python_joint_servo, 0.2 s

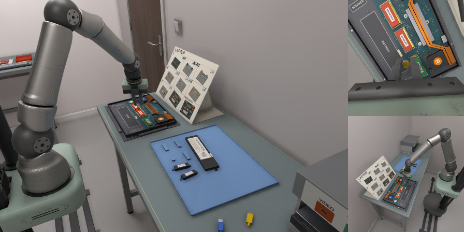R joints -25 25 9 110 7 34 -39, 463 301 105, 9 22 -97, 92 -40 0, 18. Torso joints 516. Base. Camera 166 -793 648, 35 80 -49, 90 -43 -5
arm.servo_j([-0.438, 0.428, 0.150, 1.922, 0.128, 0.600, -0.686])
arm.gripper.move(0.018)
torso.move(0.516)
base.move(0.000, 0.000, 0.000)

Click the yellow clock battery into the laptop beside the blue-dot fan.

arm.servo_j([-0.436, 0.518, 0.242, 1.820, 0.141, 0.578, -0.802])
arm.gripper.move(0.000)
